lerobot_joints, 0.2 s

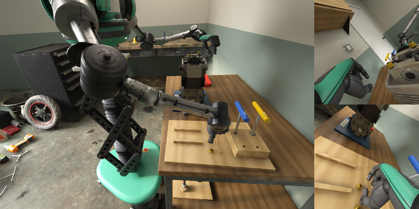R joints 38 48 -61 67 108 -48 -79, 473 -260 797, 2 4 -100, 36 93 5, 11, tips 17 28 106, 17 66 108, 7 43 74, -9 40 66, -21 39 60. L joints 23 37 -15 91 100 -56 -62, 536 156 1043, 31 -50 -81, -37 72 -59, 7, tips 15 -32 124, 15 -62 125, 6 -44 74, -10 -40 66, -22 -39 60. Torso joints 375. Base. Camera 313 -736 1242, -11 85 -51, 99 9 -6
{"right_j1.pos": 38.3, "right_j2.pos": 48.3, "right_j3.pos": -61.1, "right_j4.pos": 66.7, "right_j5.pos": 107.9, "right_j6.pos": -47.7, "right_j7.pos": -78.9, "right_grip.pos": 12, "right_thumb_x.pos": 17.3, "right_thumb_y.pos": 28.1, "right_thumb_z.pos": 106.3, "right_index_x.pos": 17.4, "right_index_y.pos": 65.7, "right_index_z.pos": 107.8, "right_middle_x.pos": 6.7, "right_middle_y.pos": 43.2, "right_middle_z.pos": 74.4, "right_ring_x.pos": -9.5, "right_ring_y.pos": 40.4, "right_ring_z.pos": 66.2, "right_little_x.pos": -21.0, "right_little_y.pos": 38.8, "right_little_z.pos": 59.8, "left_j1.pos": 22.7, "left_j2.pos": 37.0, "left_j3.pos": -15.0, "left_j4.pos": 91.2, "left_j5.pos": 99.5, "left_j6.pos": -55.7, "left_j7.pos": -62.4, "left_grip.pos": 7, "left_thumb_x.pos": 14.8, "left_thumb_y.pos": -31.6, "left_thumb_z.pos": 124.3, "left_index_x.pos": 15.3, "left_index_y.pos": -62.4, "left_index_z.pos": 125.3, "left_middle_x.pos": 6.2, "left_middle_y.pos": -43.8, "left_middle_z.pos": 74.0, "left_ring_x.pos": -9.6, "left_ring_y.pos": -40.0, "left_ring_z.pos": 65.7, "left_little_x.pos": -21.7, "left_little_y.pos": -39.1, "left_little_z.pos": 59.6, "t1.pos": 375.2, "forward.pos": 0.0, "left.pos": 0.0, "turn_left.pos": 0.0}

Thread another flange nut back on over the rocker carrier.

{"right_j1.pos": 37.8, "right_j2.pos": 46.4, "right_j3.pos": -61.0, "right_j4.pos": 63.6, "right_j5.pos": 107.7, "right_j6.pos": -47.8, "right_j7.pos": -81.3, "right_grip.pos": 11, "right_thumb_x.pos": 17.2, "right_thumb_y.pos": 28.3, "right_thumb_z.pos": 106.4, "right_index_x.pos": 17.0, "right_index_y.pos": 65.5, "right_index_z.pos": 107.8, "right_middle_x.pos": 6.7, "right_middle_y.pos": 43.2, "right_middle_z.pos": 74.6, "right_ring_x.pos": -9.5, "right_ring_y.pos": 40.4, "right_ring_z.pos": 66.2, "right_little_x.pos": -21.3, "right_little_y.pos": 39.3, "right_little_z.pos": 59.3, "left_j1.pos": 22.7, "left_j2.pos": 37.0, "left_j3.pos": -15.0, "left_j4.pos": 91.2, "left_j5.pos": 99.6, "left_j6.pos": -55.7, "left_j7.pos": -62.5, "left_grip.pos": 7, "left_thumb_x.pos": 14.8, "left_thumb_y.pos": -31.7, "left_thumb_z.pos": 124.5, "left_index_x.pos": 15.1, "left_index_y.pos": -62.2, "left_index_z.pos": 125.4, "left_middle_x.pos": 6.4, "left_middle_y.pos": -43.7, "left_middle_z.pos": 73.2, "left_ring_x.pos": -10.1, "left_ring_y.pos": -40.1, "left_ring_z.pos": 65.7, "left_little_x.pos": -21.6, "left_little_y.pos": -39.1, "left_little_z.pos": 59.7, "t1.pos": 375.3, "forward.pos": 0.0, "left.pos": 0.0, "turn_left.pos": 0.0}
